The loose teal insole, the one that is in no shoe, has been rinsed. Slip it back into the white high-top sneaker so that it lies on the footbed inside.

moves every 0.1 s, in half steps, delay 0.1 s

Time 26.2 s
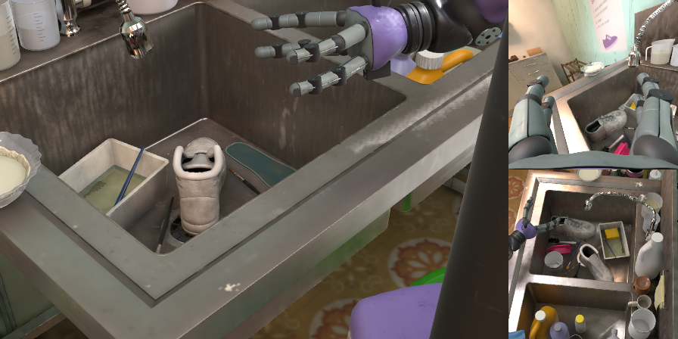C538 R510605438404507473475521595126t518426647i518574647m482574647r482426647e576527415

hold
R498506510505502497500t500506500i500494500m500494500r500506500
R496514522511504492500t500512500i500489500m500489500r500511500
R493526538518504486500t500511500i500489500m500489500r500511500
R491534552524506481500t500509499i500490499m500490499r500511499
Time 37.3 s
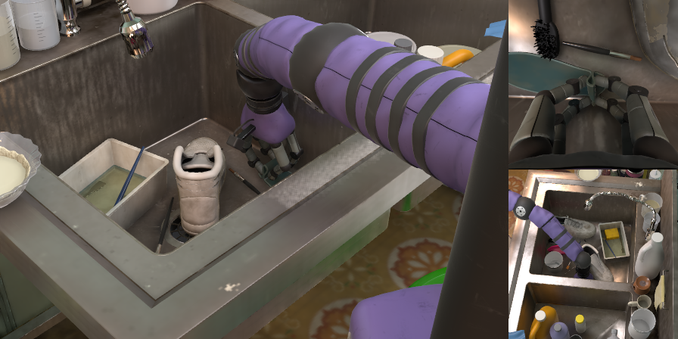C538 R512698506511598515423499564007t518488644i518510644m482511644r482489645e524601424

Rt500502501i500497500m500496499r500505498
Rt500504499i500494498m500492497r500509496
R500510500t500504499i500493498m500491497r500510497
Rt500504499i500493498m500491497
Rr500509497
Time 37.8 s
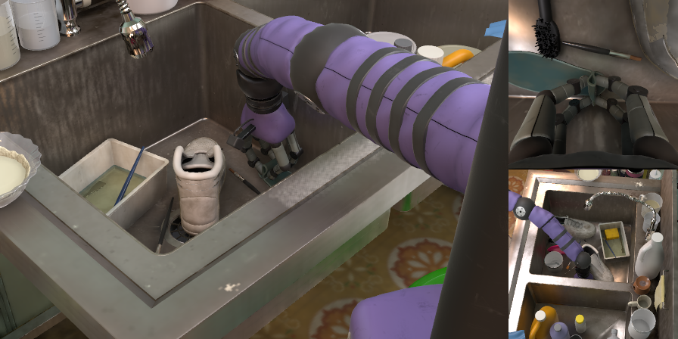C538 R512698506511598515423499564004t518489644i518509644m482510644r482490645e524602424

Rr500509496
Rt500505499i500493498r500510496
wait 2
R503488496m500491497
R507472492
R508448489t500506498i500492497m500490497
R510432485502498499500r500511496
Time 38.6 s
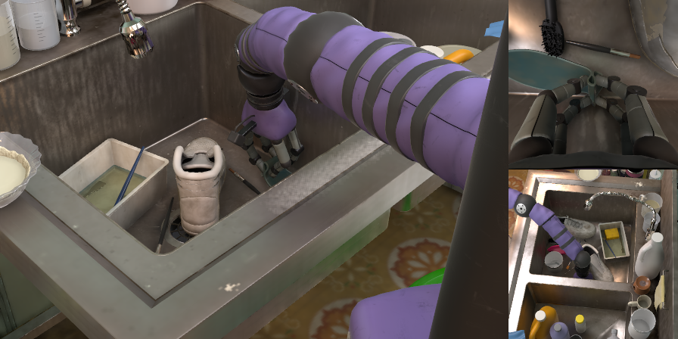C538 R513694505511598515424499564004t518489645i518509645m482510645r482490645e520592423

R507424483504494498500m500490496
R505424484504490498500t500506498i500491497
R501424484504488500500m500490496r500512495
R498424483506486499500t500507498e480422467
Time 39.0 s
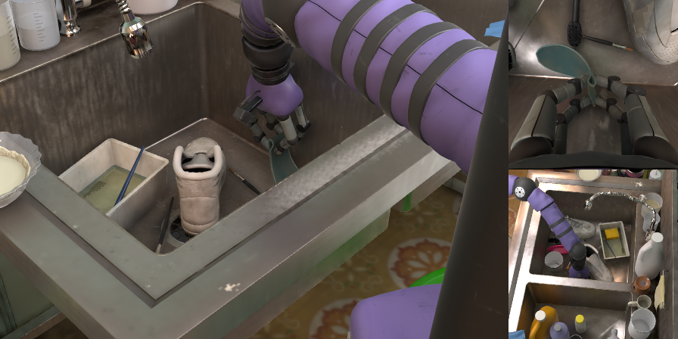C538 R514677502511598518420497560004t518489645i518509645m482509645r482490646e515572418

R499424480508484498500i500491496m500489496
R497428481508484498500t500507497
R499440485505488497500t500507497i500490496r500513495
R499456489504492498500
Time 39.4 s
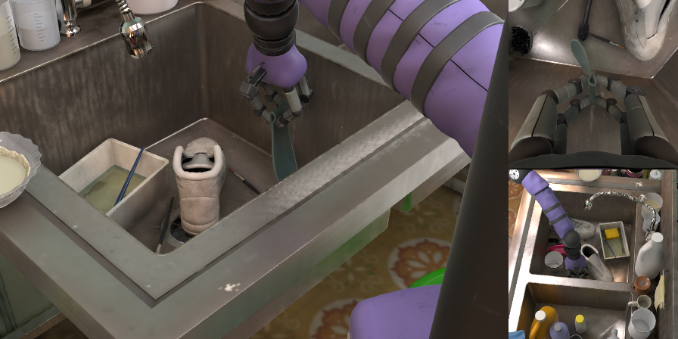C538 R514661498509596526413495550004t518489646i518509645m482509645r482490646e513556410

R500476496
hold
Rm500488495
hold
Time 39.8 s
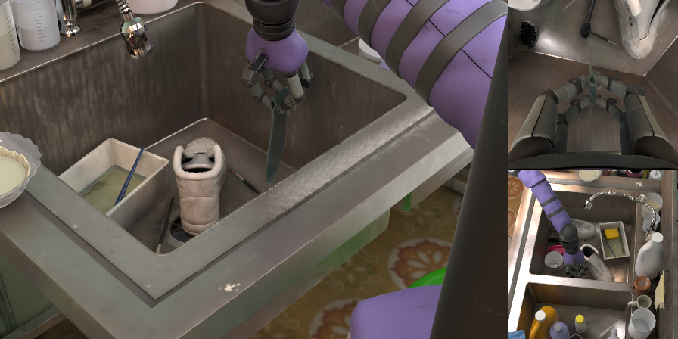C538 R513657497509596527412495547004t519489646i518509645m482509646r482490646e513553409

hold
hold
hold
hold
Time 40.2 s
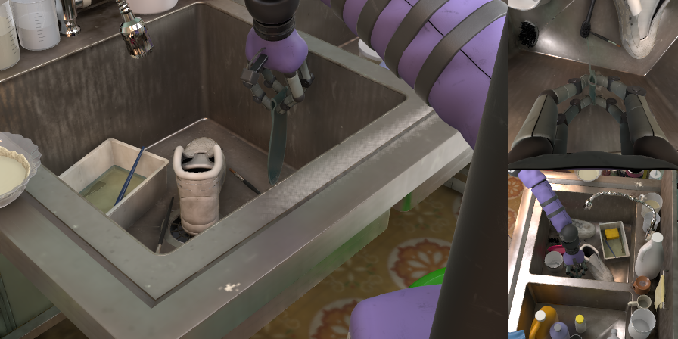C538 R514657497509596527412495548004t519489646i518509645m482509646r482490646e513554409

hold
R500500500500498500500
hold
hold
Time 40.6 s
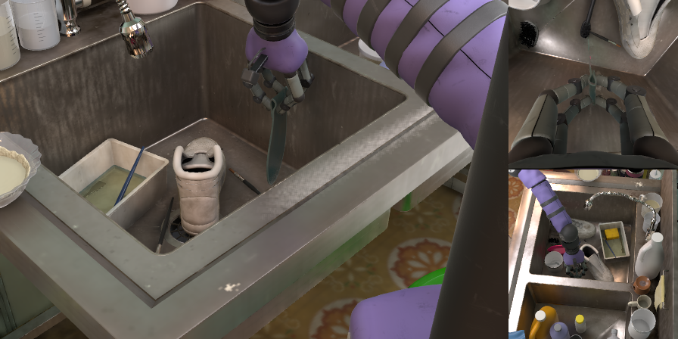C538 R514657497509596527412495547004t519489646i518509645m482509646r482490646e513553409

hold
hold
R494488494500492500500
R491476487502482499500
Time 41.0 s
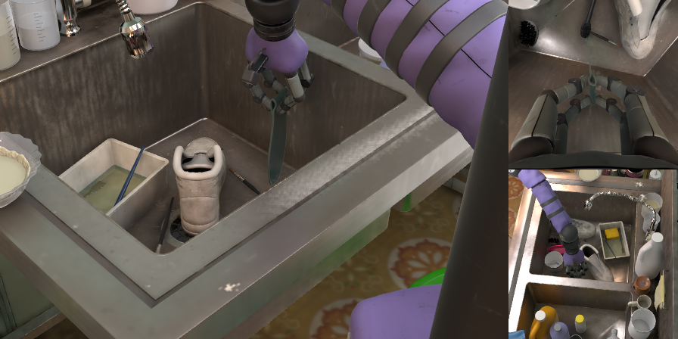C538 R513656497508596527411495545004t519489646i518509645m482509646r482490646e514552409

R486464482502472499500
R484458479502466499500
R484454479502464499500
R483454477502464499500
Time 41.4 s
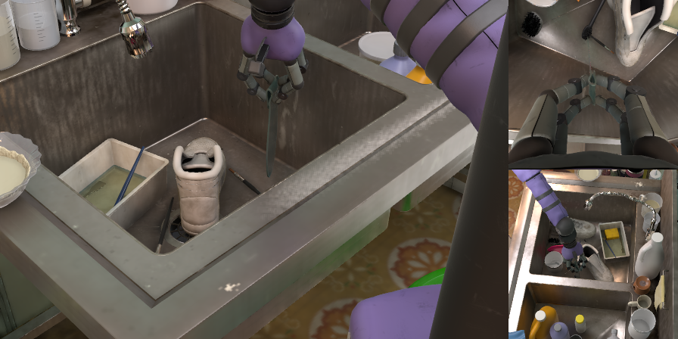C538 R510647493502595530403495522004t519489646i518509645m482509646r482490646e517541405

R482456478500464500500
R482454478501464502500e525456482
R484454479503464501500t500507497
R483456477502464499500
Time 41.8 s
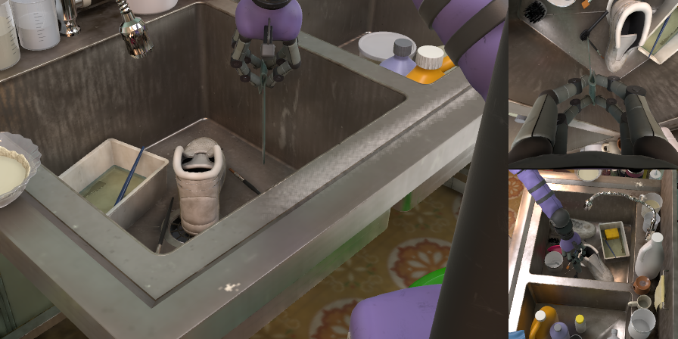C538 R505637488493595531400494494004t519489646i518509645m482509646r482490646e523531401

R483456480502464499500
R480458479502464499500
R474468477502464499500
R466478477501462497500
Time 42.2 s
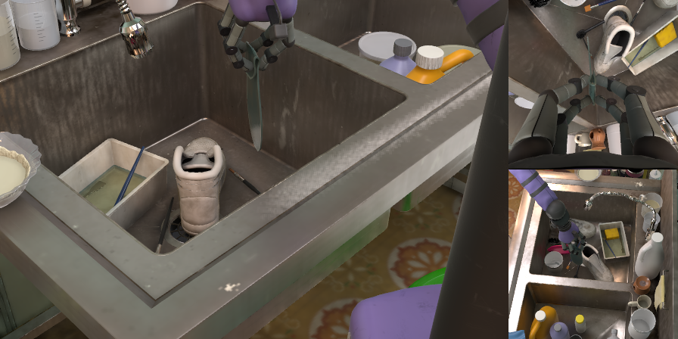C538 R500629483485594529406496466004t519490645i518509645m482509646r482490646e529524398

R457490478501464497500
R449498477501464497500
R445502477500464496500
R448502478500464496500
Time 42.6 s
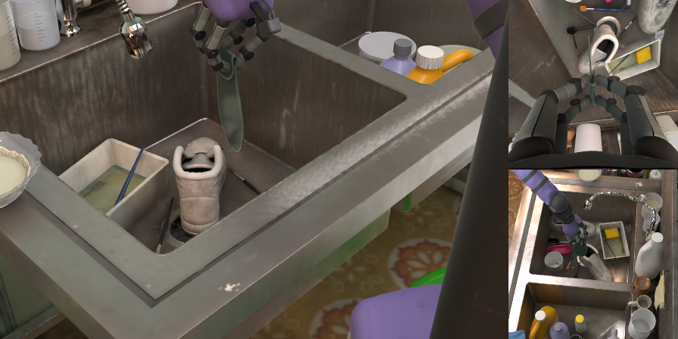C538 R489627477480595525419499441004t519490645i518509645m482509646r482490646e529523397

R456502480501470497500
R468502487501478497500
R482502491
R495500498
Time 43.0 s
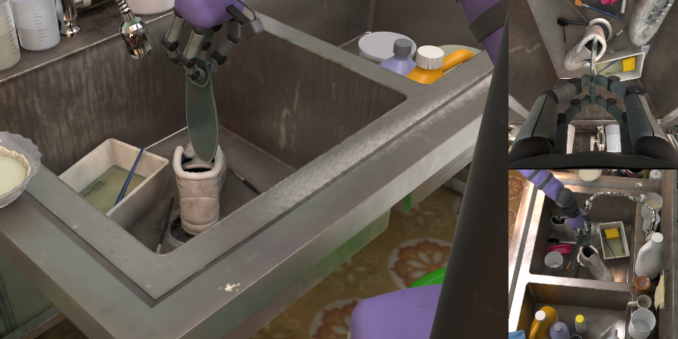C538 R482628474478595521430500428004t519490645i518509645m482509646r482490646e528525398

hold
hold
hold
hold
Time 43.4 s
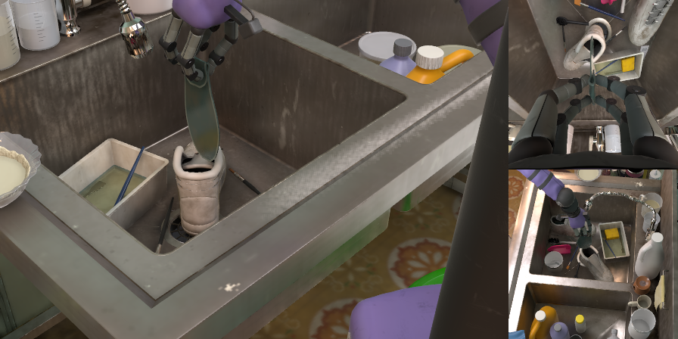C538 R482628474478595522430500428004t519490645i518509645m482509646r482490646e528525398

hold
hold
hold
R498504501500498509500t500509496i500487494m500486494r500515493
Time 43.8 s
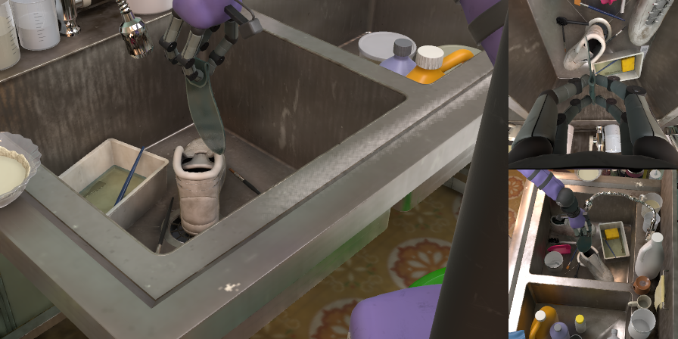C538 R482628474478595522430500429004t519490645i518509645m482509646r482490646e528525398

R496512500500500518500t500510496i500485493m500484493r500517492
R498522501500502521500e529502525
R496532500499500519500t499510496e530510532
R497538499498500513500m500483492r500517492e520516530
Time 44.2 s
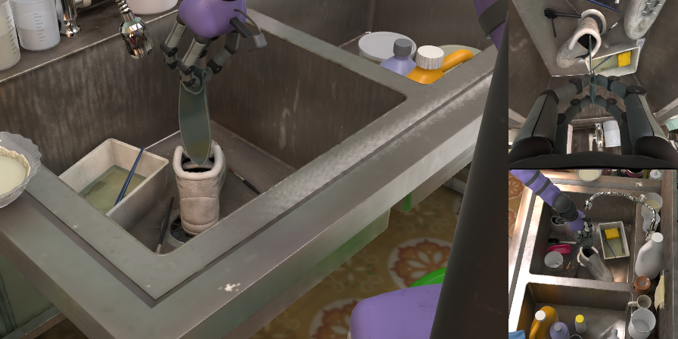C538 R481633474466591521431490429003t519490645i518509645m482509646r482490646e534525403

R500540500
R499542498i500484493
R500540500
R499536498
